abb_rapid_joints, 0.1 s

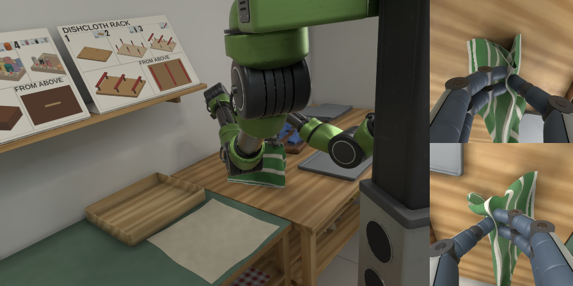R joints -33 41 77 -42 -94 -124, 661 47 156, 9 -6 -99, -81 58 -11, 0, tips 0 -17 144, 12 -1 145, -12 0 145. L joints 2 42 74 29 -79 143, 760 186 154, 8 -7 -99, 78 -62 11, 0, tips 0 16 144, 12 -1 145, -12 1 145. Torso joints 567. Base. Camera -510 392 635, 93 -9 -35, -14 -98 -12
T_ROB_R: MoveAbsJ [-32.8,40.6,76.6,-42.3,-94.4,-124.1], vmax, fine, tool0;
T_ROB_R: g_MoveTo 0.0;
T_ROB_R: Set_thumb [0.0,-16.7,143.6];
T_ROB_R: Set_index [11.5,-1.4,144.6];
T_ROB_R: Set_middle [-11.5,0.1,144.9];
T_ROB_L: MoveAbsJ [2.2,41.8,74.2,28.9,-79.1,143.0], vmax, fine, tool0;
T_ROB_L: g_MoveTo 0.0;
T_ROB_L: Set_thumb [0.0,16.3,144.0];
T_ROB_L: Set_index [11.5,-0.7,144.7];
T_ROB_L: Set_middle [-11.5,1.2,144.7];
Set_torso [567.3];
Set_base [0.0,0.0,0.0];

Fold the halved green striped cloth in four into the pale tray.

T_ROB_R: MoveAbsJ [-33.5,39.6,81.7,-44.7,-95.3,-127.8], vmax, fine, tool0;
T_ROB_R: Set_thumb [0.0,1.6,135.5];
T_ROB_R: Set_index [11.5,-13.3,137.7];
T_ROB_R: Set_middle [-11.5,-13.0,137.8];
T_ROB_L: MoveAbsJ [2.4,39.9,80.9,29.5,-80.3,146.1], vmax, fine, tool0;
T_ROB_L: Set_thumb [0.0,-1.6,135.7];
T_ROB_L: Set_index [11.5,11.4,138.5];
T_ROB_L: Set_middle [-11.5,13.5,137.9];
